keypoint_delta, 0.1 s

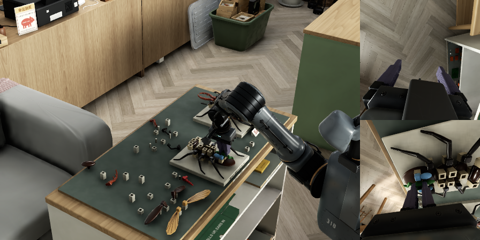R 198 1178 1637, 16 97 20, -83 2 55, 15. L 196 1404 929, 0 100 0, -55 0 84, 94. Base. Camera 2110, 1 54 84, 100 -2 0

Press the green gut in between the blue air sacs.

R499500501488499508513499491 L499500501 B500500500
